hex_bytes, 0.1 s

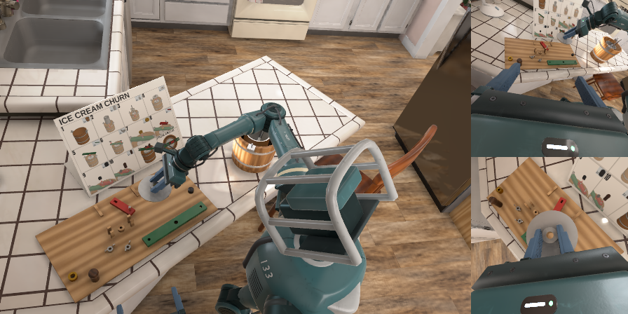R -115 978 706, -60 79 -13, -20 0 98, 29. L -70 852 294, -27 45 85, 93 -10 34, 110. Base. Camera 1150, 11 75 65, 99 -15 0

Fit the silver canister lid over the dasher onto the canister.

75384E706800800800FFF800800800800800800000800800800
